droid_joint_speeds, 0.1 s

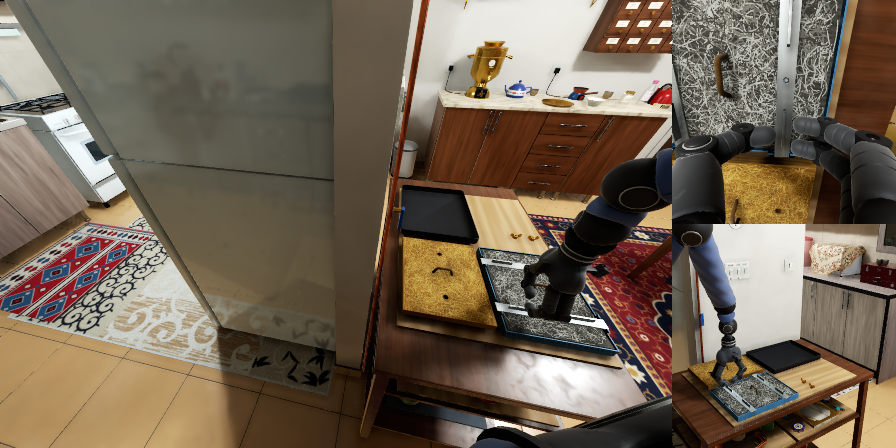R joints 1 126 -34 135 -42 6 -30, 380 -601 81, 0 1 -100, -91 42 0, 18, tips 0 -21 159, 15 20 160, -15 19 160. Torso joints 588. Base. Camera 136 -27 654, 75 -16 -64, -22 -98 -1

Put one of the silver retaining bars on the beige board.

[-0.05, -0.08, -0.02, -0.03, 0.01, -0.08, -0.03, 0.88, 0.000, 0.000, 0.000, 0.000, 0.000, 0.000, 0.000, 0.000, 0.000, -0.001, 0.000, 0.000, 0.00]
